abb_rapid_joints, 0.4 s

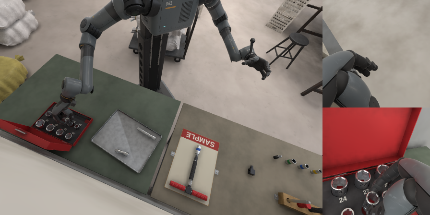R joints -36 45 21 93 17 -54 99, 279 -733 61, 34 -1 -94, -15 -99 -4, 8, tips 16 29 123, 25 63 125, 6 44 64, -14 42 57. L joints -6 50 -15 108 8 25 125, 560 232 342, 27 -95 17, -93 -31 -20, 96, tips 17 13 122, 29 -106 123, 6 -107 125, -18 -107 121. Torso joints 735. Base. Camera 767 -516 854, -37 32 -87, 49 87 11
T_ROB_R: MoveAbsJ [-35.5,45.3,20.8,93.3,17.4,-53.5,99.2], vmax, fine, tool0;
T_ROB_R: g_MoveTo 8.2;
T_ROB_R: Set_thumb [15.7,29.2,123.1];
T_ROB_R: Set_index [25.0,63.3,125.1];
T_ROB_R: Set_middle [5.6,44.5,64.4];
T_ROB_R: Set_ring [-13.5,42.3,56.9];
T_ROB_L: MoveAbsJ [-6.2,49.8,-14.7,107.8,8.3,24.7,125.2], vmax, fine, tool0;
T_ROB_L: g_MoveTo 96.0;
T_ROB_L: Set_thumb [16.8,12.6,122.0];
T_ROB_L: Set_index [29.1,-105.9,123.5];
T_ROB_L: Set_middle [5.6,-106.9,124.6];
T_ROB_L: Set_ring [-18.0,-107.0,121.0];
Set_torso [734.7];
Set_base [0.0,0.0,0.0];

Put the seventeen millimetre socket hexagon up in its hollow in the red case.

T_ROB_R: MoveAbsJ [-35.3,44.8,20.5,93.4,16.1,-53.5,99.8], vmax, fine, tool0;
T_ROB_R: g_MoveTo 0.0;
T_ROB_R: Set_thumb [19.7,39.2,121.1];
T_ROB_R: Set_index [24.0,53.0,121.7];
T_ROB_R: Set_middle [5.6,45.4,63.4];
T_ROB_R: Set_ring [-13.4,42.4,56.8];
T_ROB_L: MoveAbsJ [-6.1,49.8,-14.7,107.8,8.3,24.7,125.2], vmax, fine, tool0;
